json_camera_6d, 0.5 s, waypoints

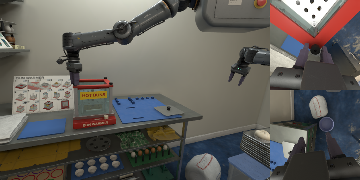R 711 -60 1036, 0 83 56, 59 45 -67, 56. L -369 -45 896, -5 97 25, 76 20 -62, 34. Base. Camera 482, 5 -97 -25
{"right": {"position": [0.711, -0.060, 1.036], "rotation": [0.808, -0.329, 0.489, 0.589, 0.448, -0.672], "gripper": 0.056}, "left": {"position": [-0.369, -0.045, 0.896], "rotation": [0.651, -0.163, 0.742, 0.758, 0.200, -0.621], "gripper": 0.034}, "base": [0.000, 0.000, 0.000]}

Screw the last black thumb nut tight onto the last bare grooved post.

{"right": {"position": [0.712, -0.060, 1.036], "rotation": [0.808, -0.329, 0.489, 0.589, 0.448, -0.672], "gripper": 0.056}, "left": {"position": [-0.370, -0.044, 0.896], "rotation": [-0.401, -0.248, 0.882, 0.915, -0.056, 0.401], "gripper": 0.034}, "base": [0.000, 0.000, 0.000]}
